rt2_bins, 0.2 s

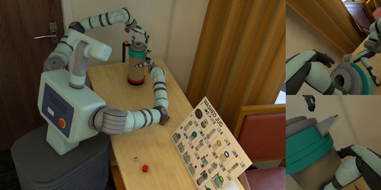R 647 128 160, -26 91 -32, 96 27 0, 81, tips 12 -10 103, 18 91 103, 3 91 105. L 641 142 297, 0 0 -100, -88 48 0, 70, tips 13 2 104, 18 -81 105, 3 -80 105. Base. Camera -499 -942 1290, 56 50 -67, 71 -70 7

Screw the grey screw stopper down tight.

0 128 128 128 128 128 128 22 129 131 128 128 126 128 128 128 128 128 127 146 128 128 128 33 128 128 128 128 128 128 128 128 128 128 128 128
